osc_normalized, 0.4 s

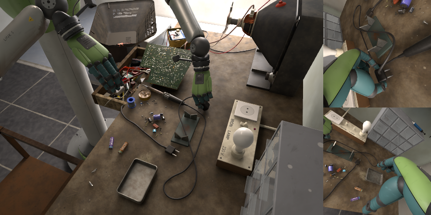R 506 -146 1041, 0 0 -100, 100 3 0, 96, tips 15 -12 123, 21 106 124, 4 106 125, -13 107 122, -28 104 102. L 695 151 790, 25 23 -94, -31 94 14, 20, tips 19 -24 124, 17 -72 126, 7 -45 63, -10 -43 56, -22 -42 51. Camera 957 -447 1451, -43 53 -73, 81 59 -4

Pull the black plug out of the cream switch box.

[0.000, 0.000, 0.000, 0.000, 0.000, 0.000, -1.00, 0.000, 0.000, 0.000, 0.000, 0.000, 0.000, 0.000, 0.000, 0.000, 0.000, 0.000, 0.000, 0.000, 0.000, 0.000, 0.000, 0.000, 0.000, 0.000, 0.000, 0.000, 0.36, -0.007, 0.071, 0.001, 0.004, -0.064, 0.001, 0.000, 0.000, 0.021, 0.002, 0.000, 0.014, -0.003, 0.003, 0.013]
